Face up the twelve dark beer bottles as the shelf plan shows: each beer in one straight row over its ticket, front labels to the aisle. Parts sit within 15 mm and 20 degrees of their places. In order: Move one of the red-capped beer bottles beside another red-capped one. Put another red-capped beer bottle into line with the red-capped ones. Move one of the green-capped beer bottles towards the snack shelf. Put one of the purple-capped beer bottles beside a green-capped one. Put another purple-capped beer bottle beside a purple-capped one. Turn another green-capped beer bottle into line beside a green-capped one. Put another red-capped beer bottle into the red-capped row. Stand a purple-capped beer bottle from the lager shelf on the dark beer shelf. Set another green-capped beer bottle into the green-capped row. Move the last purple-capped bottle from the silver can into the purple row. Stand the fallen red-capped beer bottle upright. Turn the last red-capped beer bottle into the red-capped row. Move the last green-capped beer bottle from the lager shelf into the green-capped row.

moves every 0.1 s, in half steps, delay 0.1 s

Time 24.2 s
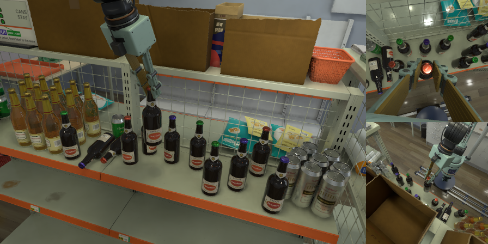C529 R471580450526592529576498436029e423478313

R399498508501524504500
R410500507500524506500
R425504504500524506500
R441512502501522504500
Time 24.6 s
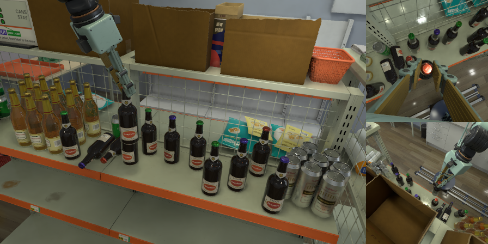C529 R453580451530592524565499424029e418478315

R455532503499524502500
R466554500499524502500
R483578501499524502500
R494592498499524502500
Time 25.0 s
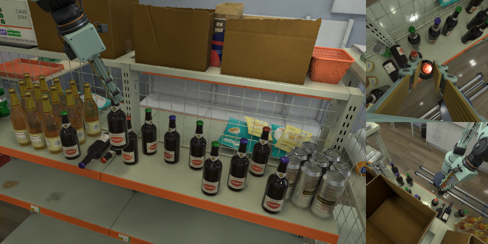C529 R445589452533592520551500414029e415480320

R501598498499524504500
R499594497497524503500
R500578500497522501500
R498560499497518501500
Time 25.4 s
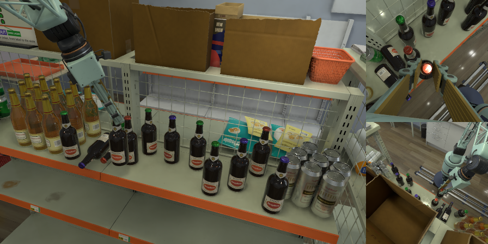C529 R445611452536593513534500406029e414484333

R499536497500514500500
R499518497500510500500
R499504497
R500500500
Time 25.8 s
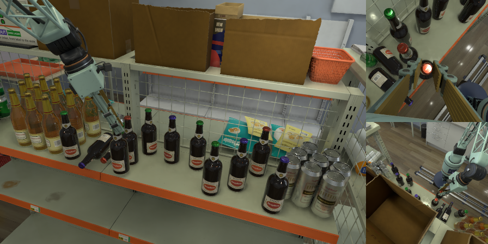C529 R444617452537592510526500403029e414486337

hold
hold
R499498502
R499502504
